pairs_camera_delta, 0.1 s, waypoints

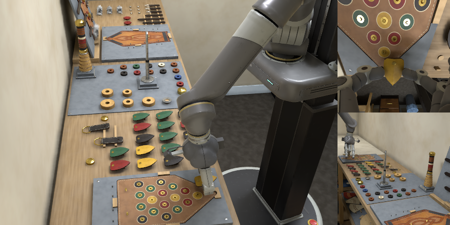R 105 199 1100, 13 76 64, -15 -62 77, 34, tips 0 -30 158, 30 116 164, 0 27 160, -30 116 164. Base. Camera 861, 2 -81 -59

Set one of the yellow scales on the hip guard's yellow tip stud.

position x=+0 y=+15 z=-17 rotation rx=-0.5 ry=-0.7 rz=+0.2 grip=-4 thumb thumb_x=+0 thumb_y=+1 thumb_z=-1 index index_x=+0 index_y=+0 index_z=+0 middle middle_x=+0 middle_y=-2 middle_z=-1 ring ring_x=+0 ring_y=+4 ring_z=-3 | base forward=+0 left=+0 turn_left=+0.0
